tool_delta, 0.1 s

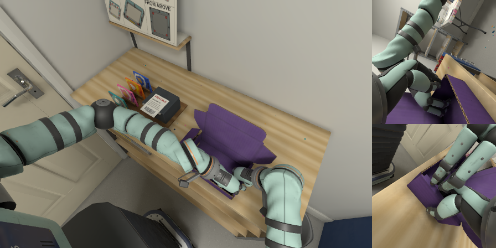R 158 626 160, 20 98 4, -78 14 60, 5, tips 13 33 103, 17 50 104, 4 50 104. L 121 571 126, 42 90 8, -74 30 60, 0, tips 12 -35 104, 18 -43 106, 3 -42 105. Base. Camera 646, -5 84 54, 100 6 0

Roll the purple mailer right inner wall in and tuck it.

R500500503500500500495t501512495i500495499m500496499 L503505513499500500500t501497499i500505499m500501500 B500500500
